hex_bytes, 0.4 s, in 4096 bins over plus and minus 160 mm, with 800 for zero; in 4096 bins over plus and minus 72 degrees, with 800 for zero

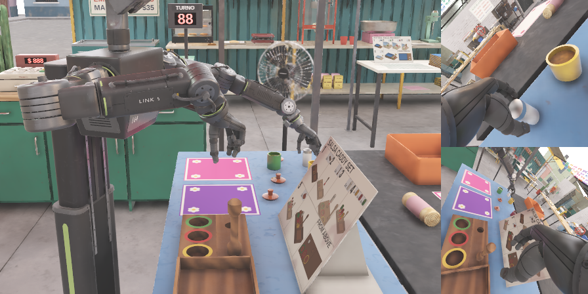R 8 349 1031, 0 100 0, 62 0 78, 44, tips 13 11 104, 20 67 105, 5 68 105, -8 34 56, -17 33 50. L 352 608 1839, 0 100 1, -99 0 15, 50, tips 13 -7 105, 20 -71 106, 5 -70 105, -9 -34 56, -18 -33 50. Base. Camera 670, 0 31 95, 100 0 0

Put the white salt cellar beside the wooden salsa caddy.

80080080080080080072B8008008008008008008008008008008008008008008008017FF806800800800C9E8017C97F5800866800800859801800800800800800800800800800
